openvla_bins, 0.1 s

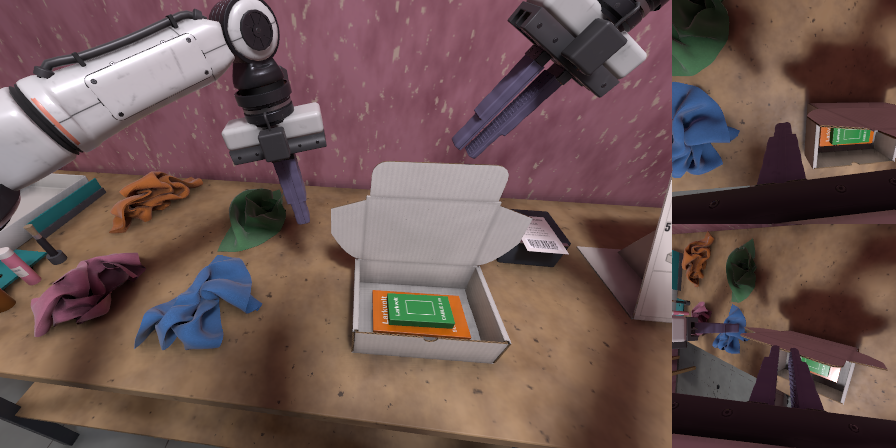R 184 -112 386, -49 59 64, 87 40 29, 15. L -57 -16 472, 17 76 63, 98 -19 -4, 0. Base. Head -6 40. Camera 473, 0 -76 -65

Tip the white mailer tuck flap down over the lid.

128 128 128 128 128 128 19 128 128 128 128 128 128 1 128 128 128 128 128
